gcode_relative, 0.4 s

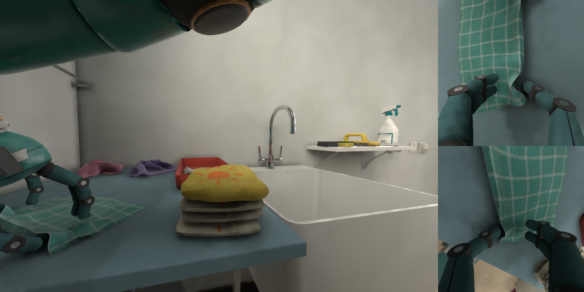R 426 238 26, 34 -21 -92, 83 -38 40, 41, tips 0 -26 144, 12 33 147, -12 31 147. L 492 393 26, 11 -41 -91, -87 41 -29, 43, tips 0 29 145, 12 -29 147, -12 -32 147. Base. Head -3 3. Camera 194 -5 160, 100 -5 -5, -5 -100 0

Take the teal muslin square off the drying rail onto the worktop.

T1 G91 G1 X-6.3 Y3.6 Z4.7 A0.0 B0.0 C0.0 S70.5
T1 M100 (thumb) 0.0 -11.4 -1.3
T2 G91 G1 X-7.1 Y3.6 Z4.7 A0.0 B0.0 C0.0 S64.9
T2 M100 (thumb) 0.0 2.7 0.6
T2 M100 (index) 0.0 1.0 0.6
T2 M100 (middle) 0.0 1.8 0.2
